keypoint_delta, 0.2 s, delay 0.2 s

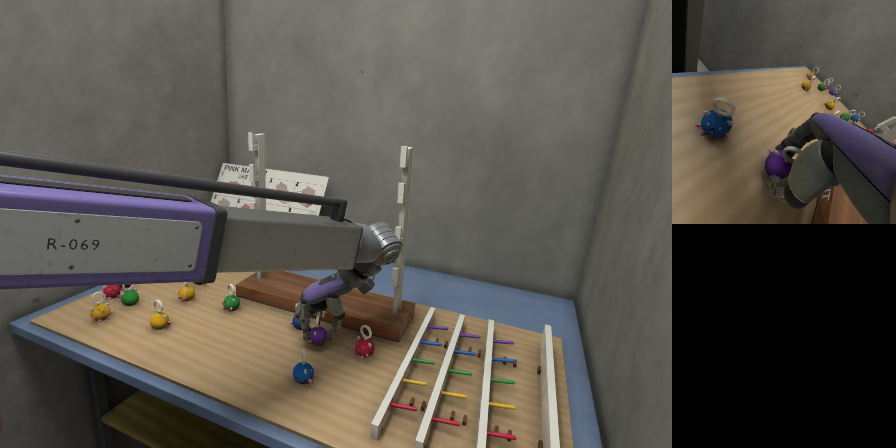R -18 470 742, -2 100 -3, -99 -1 17, 31, tips 14 23 122, 24 69 123, 6 68 123, -8 29 64, -17 31 56. Base. Camera 515, 1 30 95, 100 -4 0

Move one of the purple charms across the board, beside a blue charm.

R499514501488499500517500496t502513497i499493499m500494498r500500499l500500501 B500500500
